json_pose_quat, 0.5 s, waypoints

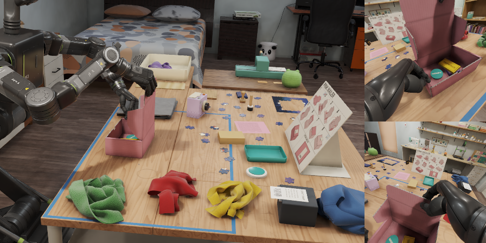R 594 -51 1008, 17 47 -87, 98 0 20, 0, tips 16 41 123, 21 53 125, 6 51 125, -13 49 122, -27 49 109. L 468 108 821, 0 -51 -86, -96 23 -14, 0, tips 13 -58 116, 21 -47 124, 2 -47 124, -13 -51 122, -28 -53 109. Base. Camera 884 -1672 1523, -9 93 -37, 99 11 4
{"right": {"position": [0.594, -0.051, 1.008], "rotation": [0.102, -0.666, -0.700, -0.238], "gripper": 0.000, "thumb": [0.016, 0.041, 0.123], "index": [0.021, 0.053, 0.125], "middle": [0.006, 0.051, 0.125], "ring": [-0.013, 0.049, 0.122], "little": [-0.027, 0.049, 0.109]}, "left": {"position": [0.468, 0.108, 0.821], "rotation": [0.159, 0.584, -0.767, 0.211], "gripper": 0.000, "thumb": [0.013, -0.058, 0.116], "index": [0.021, -0.047, 0.124], "middle": [0.002, -0.047, 0.124], "ring": [-0.013, -0.051, 0.122], "little": [-0.028, -0.053, 0.109]}, "base": [0.000, 0.000, 0.000]}

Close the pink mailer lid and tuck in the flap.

{"right": {"position": [0.580, -0.050, 1.002], "rotation": [-0.025, -0.611, -0.706, -0.358], "thumb": [0.020, 0.076, 0.103], "index": [0.020, 0.031, 0.113], "middle": [0.004, 0.040, 0.119], "ring": [-0.011, 0.043, 0.119], "little": [-0.025, 0.048, 0.109]}, "left": {"position": [0.468, 0.111, 0.814], "rotation": [0.158, 0.588, -0.766, 0.206], "thumb": [0.020, -0.076, 0.106], "index": [0.019, -0.030, 0.115], "middle": [0.004, -0.039, 0.119], "little": [-0.027, -0.054, 0.109]}}
